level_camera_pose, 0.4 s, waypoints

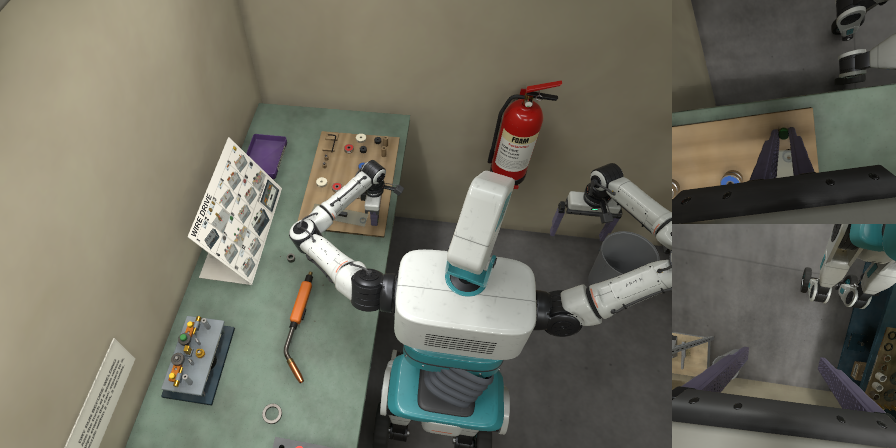R 618 1381 902, 0 100 0, -98 0 18, 128. L 23 1574 1121, 0 100 0, -17 0 -99, 18. Base. Camera 1600, -6 82 57, 100 7 0
R655845475500600500402500518128 L506893530500600500483500401018 B500500500

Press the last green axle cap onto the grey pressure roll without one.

L505888530500600500483500401000
